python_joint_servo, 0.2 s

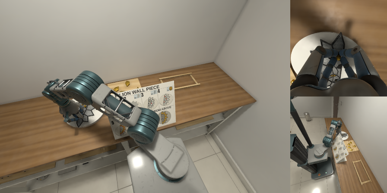R joints -31 -21 48 76 0 56 5, 498 461 47, 1 1 -100, 68 73 1, 17, tips 0 -16 156, 16 0 155, 0 20 157, -21 0 157. Torso joints 576. Base. Camera 12 141 741, 59 -19 -79, -30 -95 0
arm.servo_j([-0.536, -0.370, 0.830, 1.330, 0.001, 0.973, 0.085])
arm.gripper.move(0.017)
arm.move_thumb(0.000, -0.016, 0.156)
arm.move_index(0.016, 0.000, 0.155)
arm.move_middle(0.000, 0.020, 0.157)
arm.move_ring(-0.021, 0.000, 0.157)
torso.move(0.576)
base.move(0.000, 0.000, 0.000)

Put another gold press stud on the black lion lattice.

arm.servo_j([-0.536, -0.370, 0.831, 1.331, 0.000, 0.973, 0.086])
arm.gripper.move(0.019)
arm.move_thumb(0.000, -0.021, 0.157)
arm.move_index(0.021, 0.000, 0.157)
